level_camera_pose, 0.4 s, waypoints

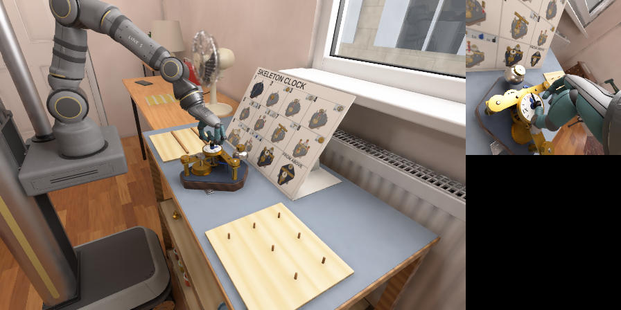R -56 316 611, 0 100 0, 82 0 -57, 10, tips 15 23 90, 15 55 91, 5 36 62. Base. Camera 428, 0 50 87, 100 -1 0
R486579403500600500582500443010t500500500i500500500m500500500 B500500500

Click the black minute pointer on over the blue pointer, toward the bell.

Rt500501500i500499500
